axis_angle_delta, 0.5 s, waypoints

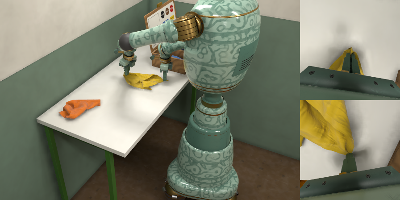R 347 20 14, 0 0 -100, 56 -83 0, 0. L 539 166 41, 21 -3 -98, 9 -99 5, 2. Base. Camera -802 1359 1075, 57 -59 -57, -72 -69 0

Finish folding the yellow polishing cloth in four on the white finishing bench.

right position: -0.1 0.0 -0.3; rotation: -0.11 0.99 0.03 0.5
left position: 0.1 0.0 -0.1; rotation: 0.05 -0.87 -0.49 0.2; gripper: 3.0
base: 0.0 0.0 0.0
